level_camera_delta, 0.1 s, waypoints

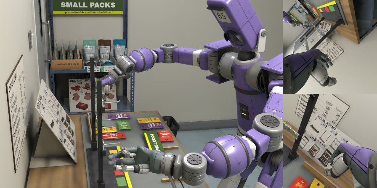R -196 576 1617, -17 98 -8, -94 -19 -30, 12, tips 15 28 124, 15 66 125, 6 44 74, -10 40 66. L -65 505 901, -93 -11 -34, 36 -11 -93, 40, tips 15 -19 125, 24 -74 125, 7 -74 125, -10 -40 66. Base. Camera 757, 1 31 95, 100 -2 0

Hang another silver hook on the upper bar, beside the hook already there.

R476522552502504495499t500500500i500500500m500499500r500500500 L500500500500501499501t499500500i500500500m500500500r500500500 B500500500
